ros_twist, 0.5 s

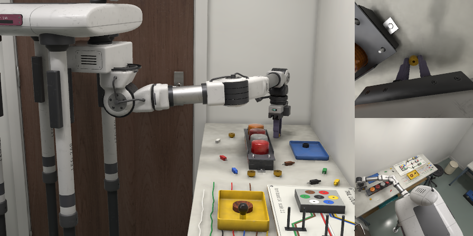R 686 451 876, 1 -1 -100, 11 99 -1, 23. Base. Camera 906 -1405 1389, -31 92 -24, 95 32 0

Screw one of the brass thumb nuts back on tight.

twist: {linear: {x: -0.024, y: -0.017, z: 0.118}, angular: {x: -0.02, y: 0.01, z: 0.56}}
gripper: {position: 0.000}
cmd_vel: {linear: {x: 0.000, y: 0.000}, angular: {z: 0.000}}
